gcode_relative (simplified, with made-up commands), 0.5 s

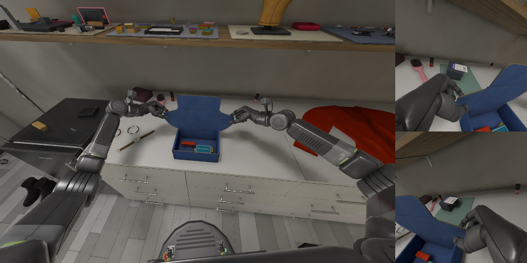R 559 -213 963, 14 79 -60, 98 -17 0, 9, tips 15 29 125, 15 64 126, 7 43 74, -10 41 66, -21 39 59. L 617 109 962, -14 -79 -60, -98 17 1, 7, tips 15 -31 124, 16 -63 125, 6 -44 74, -10 -40 66, -21 -39 59. Base. Head -5 46. Camera 85 -8 1406, 67 -5 -74, -8 -100 0

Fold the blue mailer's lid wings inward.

T1 G91 G1 X0.1 Y1.5 Z-1.6 A0.0 B0.0 C0.0 S0.0
T1 M100 (thumb) 0.5 6.7 -0.3
T1 M100 (index) 1.1 -7.9 0.1
T2 G91 G1 X-0.1 Y-1.6 Z-1.2 A0.0 B0.0 C0.0 S0.8
T2 M100 (thumb) 0.0 -6.2 0.0
T2 M100 (index) 0.1 6.0 0.1
